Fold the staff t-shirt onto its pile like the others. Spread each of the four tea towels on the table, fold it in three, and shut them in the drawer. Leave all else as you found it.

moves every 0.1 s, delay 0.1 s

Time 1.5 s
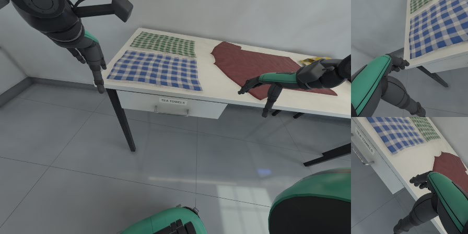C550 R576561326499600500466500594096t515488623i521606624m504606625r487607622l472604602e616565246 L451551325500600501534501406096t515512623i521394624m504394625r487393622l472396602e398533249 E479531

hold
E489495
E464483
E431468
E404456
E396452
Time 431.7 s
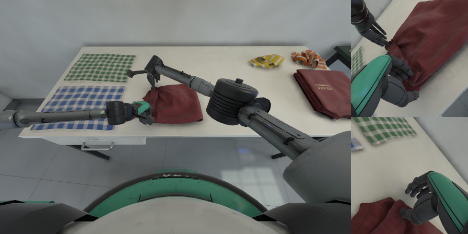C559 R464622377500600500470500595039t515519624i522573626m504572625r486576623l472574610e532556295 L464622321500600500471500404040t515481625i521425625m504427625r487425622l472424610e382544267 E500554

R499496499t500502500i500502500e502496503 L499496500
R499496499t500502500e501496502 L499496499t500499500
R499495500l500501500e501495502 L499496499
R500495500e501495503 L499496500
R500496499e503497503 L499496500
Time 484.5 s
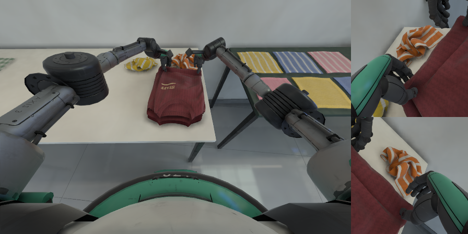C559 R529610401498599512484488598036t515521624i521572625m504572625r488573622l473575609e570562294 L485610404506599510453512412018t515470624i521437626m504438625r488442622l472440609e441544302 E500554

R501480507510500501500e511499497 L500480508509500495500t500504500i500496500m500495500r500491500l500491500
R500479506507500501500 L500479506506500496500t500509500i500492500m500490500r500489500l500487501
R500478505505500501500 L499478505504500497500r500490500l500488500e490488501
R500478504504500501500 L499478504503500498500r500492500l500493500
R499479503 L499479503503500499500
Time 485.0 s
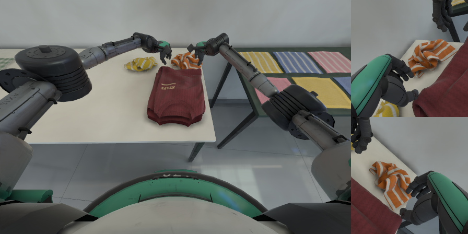C559 R530599405496596526485474595036t515521624i521572625m504572625r488573622l473575609e574561293 L486599408512597523455526415033t515477624i521429626m504429626r488432622l472428609e434539302 E500554

R499481502502500500500 L499481502502500499500l500498500
R499483501502500500500 L498484502
R500488500 L499488501501500499500
R500494500 L500493500
hold
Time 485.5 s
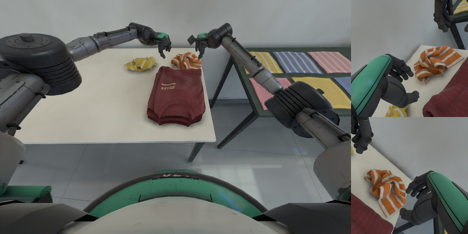C559 R529591406496596529485471594036t515521624i521572625m504572625r488573622l473575609e575559294 L485591409514596526455529416035t515478624i521429626m504428626r488428622l472426609e431536302 E500554

R499499500
hold
hold
R500501498t500504500i500495500m500495500r500495500l500495500 L500501498t500495500i500506500m500506500r500505500l500505500
R499504496499500500500t500510500i500490500m500490500l500490500 L500504497498499501500r500510500l500510500
R498509494496500500500t500504500i500498500m500499500r500494500l500494500 L499507495497498502500t500495500i500507500m500506500r500505500l500505500
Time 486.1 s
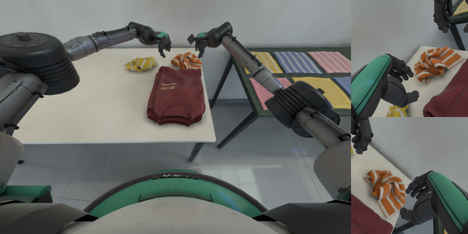C559 R529592406496596528485471595027t516525624i521568625m504568626r488569622l473570609e575559294 L485592409514596525455528415027t515475624i521433626m504433626r488432622l472430609e431536302 E500554

R497512492494500499500t501515496i500493498m500496498r500494500l500495500 L499511493495497503500t500496500i500505500m500506500r500505500l500505500
R496516490493500499500t499502500i500496500m500496500 L499515491494497503500t500496500
R496518490493500499500t499501501i500496500m500495500r500497500 L500517491493496503500t500496500
R497520491493500499500t499496502i500502501m500501501l500499500 L501518491493496503500i500502499m500502499
R497520492493500499500t501513496i500494498m500497499r500499500 L501519492493496504500i500500499m500500499
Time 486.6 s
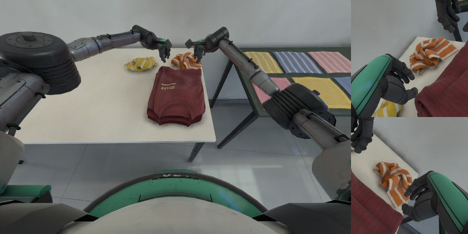C559 R528599401497598519485481597016t515531624i521562625m504562625r488563622l472565609e574560294 L485598405508598517459518411016t515470624i521438626m504438626r488437622l472435609e432536302 E500554

R497521493493500499500t500501500i500499500m500499500 L500520493494497503500
R497521495494500499500t501506498i500496499m500497499 L501521493495499502500i500499500m500499500
R499522496496500499500t499494502i500503501m500500501 L500521494496500502500
R498522496497500499500 L501521494497500502500
R499520497497500499500 L502520495498500501500
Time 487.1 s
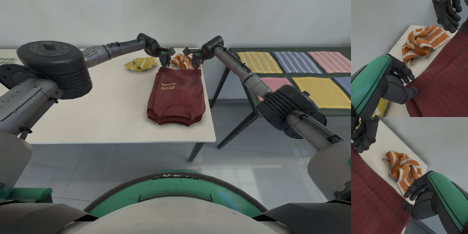C559 R526612398499600508485492598012t515534624i521561625m504561626r488562622l472565609e569562294 L485610401503600507461508408016t515469624i521438625m504438625r488437622l472435609e438541302 E500554

R500517499497500500500 L501518497498500501500
R500512500t500499500 L501513498
R500507500499500500500 L501508499499500501500
R500503499
hold
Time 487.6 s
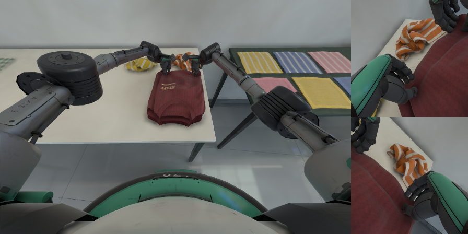C559 R526617397499600505484495599014t515532624i521562625m504562626r488562622l472565609e566563294 L485616400502600505461505408015t515469624i521438625m504438625r488437622l472435609e442545302 E500554

hold
Lt500499500
R500499500
R500496500 L500496500i500501501
R500492501 L500492500t499500500
R500484501 L499484500e493487503
R500477501 L498477500e490483503
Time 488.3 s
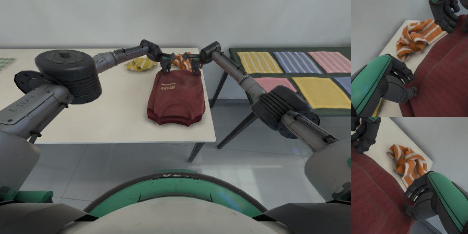C559 R526614397499600505484495599015t515532624i521562625m504562626r488562622l472564609e567562294 L485613400502600505461505408014t515468624i521439626m504438625r488437622l472435609e440543302 E500554

R500470500502497500500 L496470502502499499500i500500499e483479502
R502469499503493501500 L494469501504498498500t500501500
R505468499504489501500e519492499 L491469501505497498500
R508468500505487502500e521491498 L487469502506496497500i500499500
R511469499505487502500 L482471502507496497500
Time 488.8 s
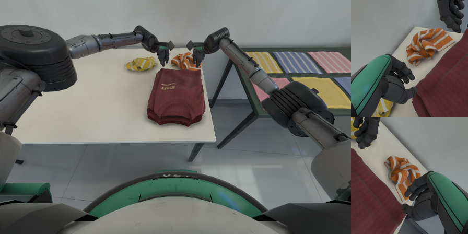C559 R528599398497599511472489595015t515532624i521562625m504562626r488562622l472564609e575559294 L482598401504599512465513407015t514469624i521439625m504438625r488437622l472435609e429532302 E500554

R513472499505487502500 L478473502507496497500
R514474499505488502500 L477475502506497498500
R513478499504489502500 L478480502505497498500
R510484499502492501500 L483487501504498499500
R507490500501495501500 L489491501503499499500
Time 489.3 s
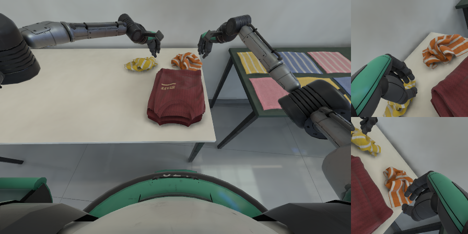C559 R534587398491598517455481587015t515532624i521562625m504562626r488562622l472564609e581557293 L472587403507597522471523407015t514469624i521438625m504438625r488437622l472435609e419526300 E500554

R503496500 L495496500
hold
L500500500
hold
hold
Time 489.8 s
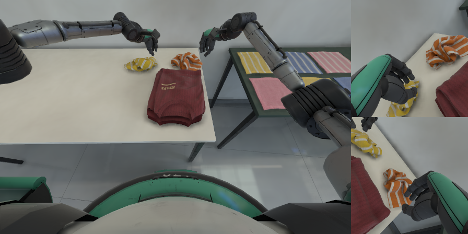C559 R535586398490598517453480586015t515532624i521562625m504562626r488562622l472564609e583556292 L470586403507597524471525407015t514469624i521438625m504438625r488437622l472435609e416525298 E500554

R500499500
hold
B502503500
B508511500
B517522500
B525531500
R495502504500500499500 B528535501
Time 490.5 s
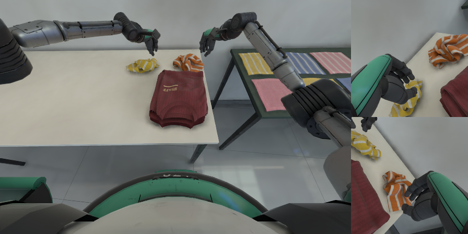C559 R534585398490598517453480586015t515532624i521562625m504562626r488562622l472564609e581556293 L469585403507597524471525408015t514469624i521438625m504438625r488437622l472435609e415525300 E500554

B526533501
B520526501
B511514500
hold
hold
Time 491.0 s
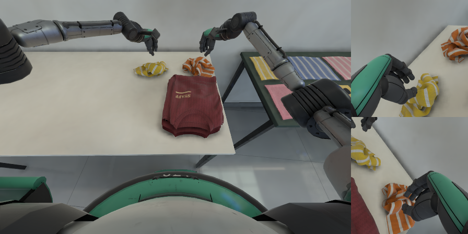C559 R535586398491598517453481586015t515532624i521562625m504562626r488562622l472564609e584556292 L470586403508597523471525407015t514469624i521438625m504438625r488437622l472435609e417525298 E500554

hold
hold
hold
hold
hold
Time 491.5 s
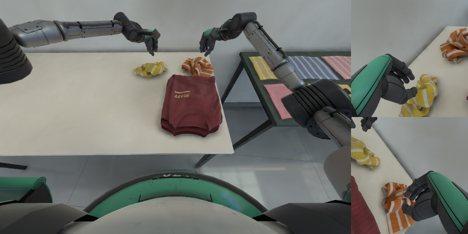C559 R535586398491598517453480586015t515532624i521562625m504562626r488562622l472564609e583556292 L470586403507597523471525407015t514469624i521438625m504438625r488437622l472435609e416525298 E500554

hold
hold
hold
hold
R500499500 L500499500
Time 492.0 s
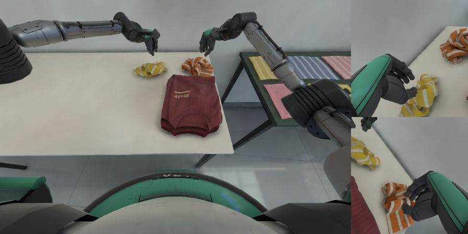C559 R535586398490598517453480586015t515532624i521562625m504562626r488562622l472564609e583556292 L470586403507597524471525407015t514469624i521438625m504438625r488437622l472435609e416525299 E500554

R500498499e502504501 Le498502500
Re503508503 L500498499e496504501
Re504511504 Le494507501
Re504512505 L500497501e493508501
R500498500e505514505 Le493510501
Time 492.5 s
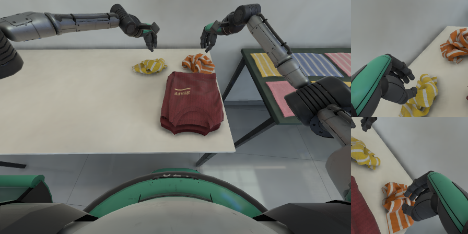C560 R535580396491598517453480586015t515532624i521562625m504562626r488562622l472564609e584554292 L470580401507597524471525407015t514469624i521438625m504438625r488437622l472435609e414522297 E500554

Re505516506 Le492511502
Re505516507 Le492511502
Re505517508 Le492512502
Re504517508 Le492513502
Re503517508 Le493514502
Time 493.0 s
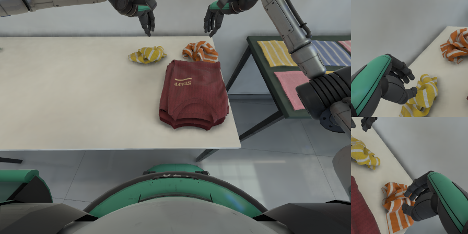C563 R535567391491598517453480586015t515532624i521562625m504562626r488562622l472564609e587550290 L470568396507597524471525407015t514469624i521438625m504438625r488437622l472435609e410515293 E500554

Re503515508 Le493513502
R500500499e503514507 Le495512502
Re503513507 L500500500e495511502
R500500500e502510506 L500500500e496509502
R500501500e501508505 Le497508502
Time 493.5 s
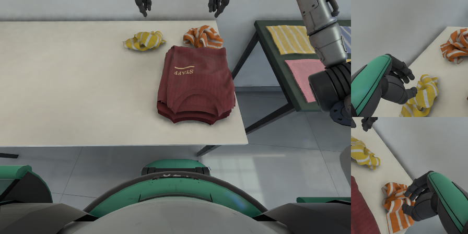C566 R535556387490598517453480586015t515532624i521562625m504562626r488562622l472564609e588546289 L470557391507597524471525407015t514469624i521438625m504438625r488437622l472435609e408511290 E500554

Re500505502 L500499500
hold
hold
hold
hold
